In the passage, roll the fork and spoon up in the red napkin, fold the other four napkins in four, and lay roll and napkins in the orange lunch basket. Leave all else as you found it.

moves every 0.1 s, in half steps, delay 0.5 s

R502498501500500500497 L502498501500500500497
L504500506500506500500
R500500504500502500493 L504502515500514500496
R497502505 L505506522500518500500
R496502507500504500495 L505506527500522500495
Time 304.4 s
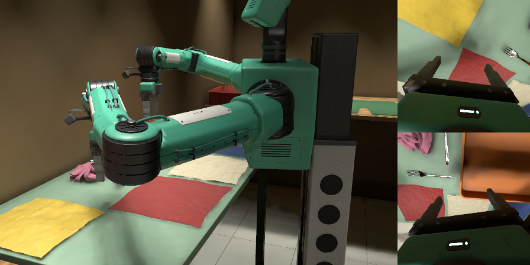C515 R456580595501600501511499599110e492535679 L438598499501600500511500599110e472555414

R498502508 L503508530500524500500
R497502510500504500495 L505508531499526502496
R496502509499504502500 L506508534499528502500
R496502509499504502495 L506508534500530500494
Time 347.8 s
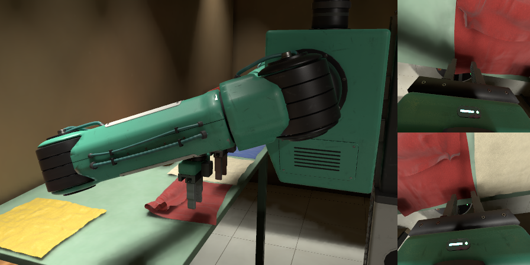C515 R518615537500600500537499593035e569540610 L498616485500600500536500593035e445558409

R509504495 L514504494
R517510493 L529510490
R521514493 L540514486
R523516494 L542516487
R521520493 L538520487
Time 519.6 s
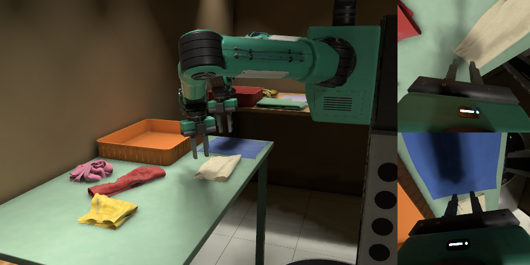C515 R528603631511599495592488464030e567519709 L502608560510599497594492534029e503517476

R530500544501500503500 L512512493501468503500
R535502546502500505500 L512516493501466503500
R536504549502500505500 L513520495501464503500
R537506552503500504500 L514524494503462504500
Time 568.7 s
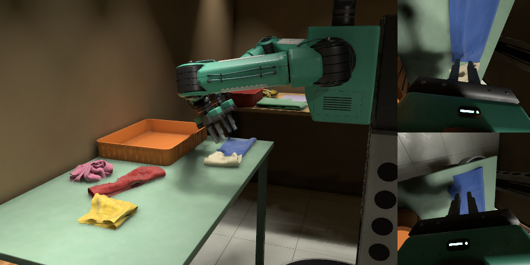C515 R538611670542589484583455466019e586523724 L522612626542589484583455466025e496538545

hold
L501500498
R503500499 L504500502
R506506501497500505500 L505506518506498501500e502502510
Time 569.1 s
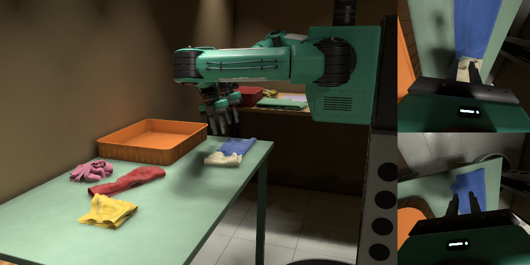C515 R539603672521597492590477463026e596517729 L520604624521597492590478463025e494528540

R507514504495500511496 L506514534513498502496
R510520507491500513500 L507518548516496503500
R510522507490502515496 L509520558520496505496
R510524507489502517500 L508524560521496506500
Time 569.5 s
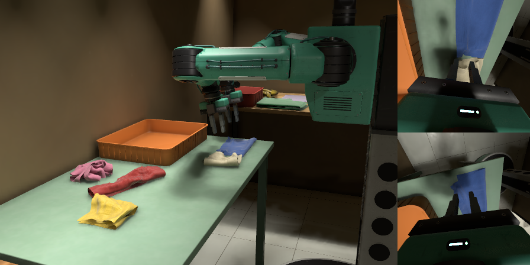C515 R539603672520598492590479463026e597516729 L520603624519598493591479463025e494527539

R511524505489500517496 L510526561521496503496
R509526504490500515500e535514511 L510528556521498503500e509526527
R507530504491500513496 L513530555521498503496
R507536504494500513500 L513534551521498503500
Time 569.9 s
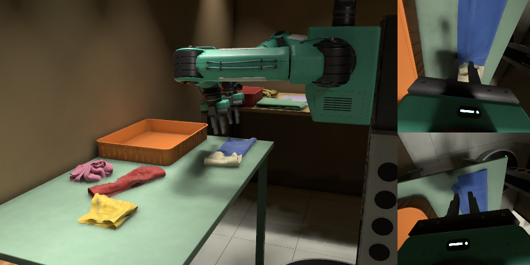C515 R540606673513598489592483463022e602519732 L521606631518598500591483463021e495529543

R507542499495500511497 L513540546519500503497
R505542498496500509500 L513540538517500502500
R504536500498500508497 L512536530514500503497
R503520499 L507520517510500503500
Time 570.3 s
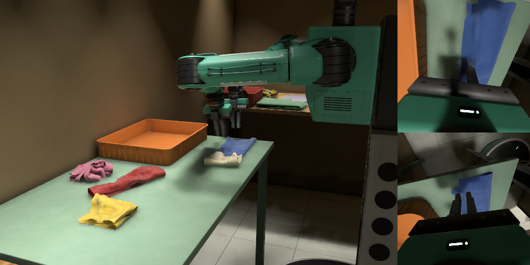C515 R541611675502598482593491464014e611523735 L523611643515598513593490464013e496535548

R502506496499500502500
hold
L502498496
hold
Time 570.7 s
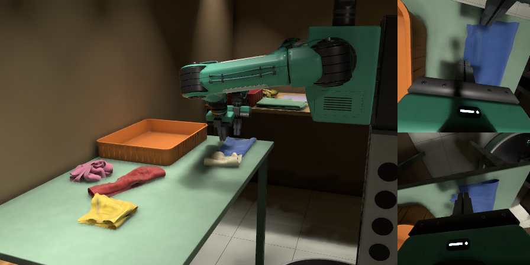C515 R543620675493597476593498464003e615527736 L526620655513595528593498464003e499542552

hold
R503496499
L501496498
hold
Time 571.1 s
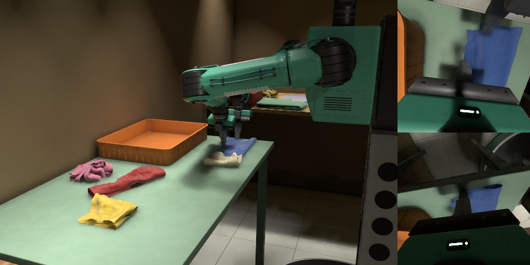C515 R543623675491597476593499464000e616529736 L527623657512594532593500464000e499545553

L501498498
hold
hold
hold
L501500498
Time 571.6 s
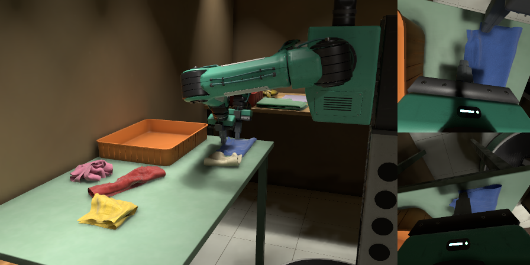C515 R543623676491597476593499464000e616529736 L527623657512594532593500464000e499545553

R500500496 L500500500
R500502496 L500500500
R501502498 L501500498
R501502498 L503502499
L503502499
R502500496
R502500496 L501500498
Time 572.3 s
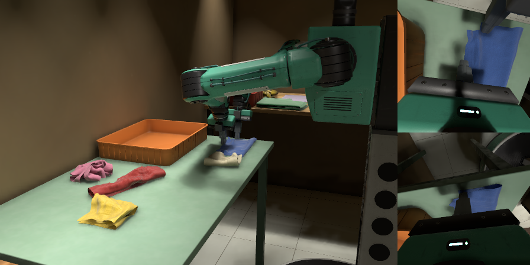C515 R543623675491597476593499464000e616529736 L526623658512594532593500464000e500545553

R502502496 L501502498
hold
L503502499
R499502497
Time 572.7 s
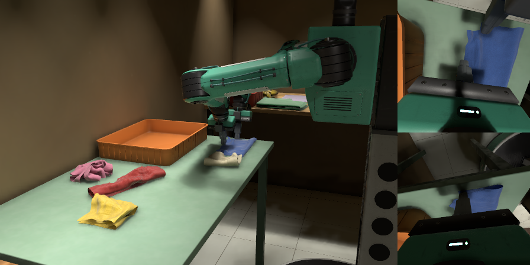C515 R543624675491597476593499464000e616529736 L527624658512594532593500464000e500546554

R496502498
R494502499 L501500498
R492502498
R491500500
R491500500 L501502498
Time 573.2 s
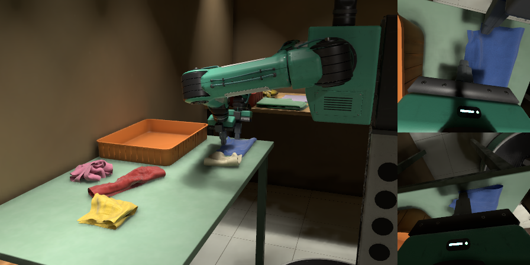C515 R543624675491597476593500464000e616529736 L527624658512594532593500464000e500546554

R491500500
R491502500 L501500498
R491500500
R493500501
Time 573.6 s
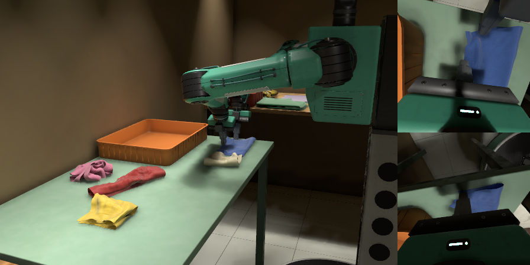C515 R541624675491597476593499464000e614529736 L527624658512594532593500464000e500546554

R494500499
R494502499
hold
hold
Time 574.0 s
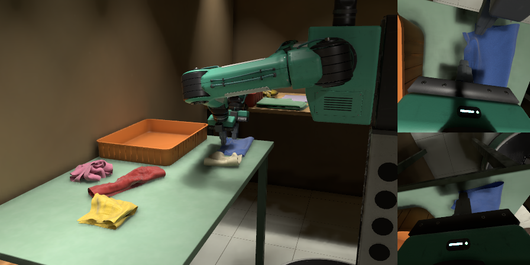C515 R539624676491597476593499464000e613530735 L527624658512594532593500464000e500546554

hold
R503496499 L502496496
R502490501 L500490496
R502484501 L498484495
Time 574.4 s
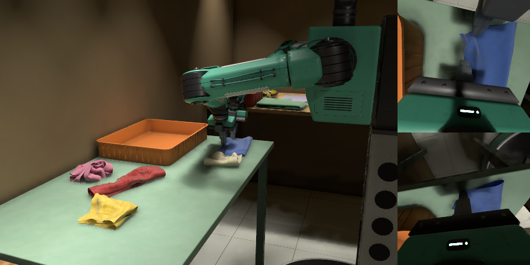C515 R538624676491597476593499464000e612530735 L527624658512594532593500464000e500546554

R502480501 L499480493
R502480501 L500480491
R502482501 L500482491500498500500
R503484499502496501500 L499484488498496499500
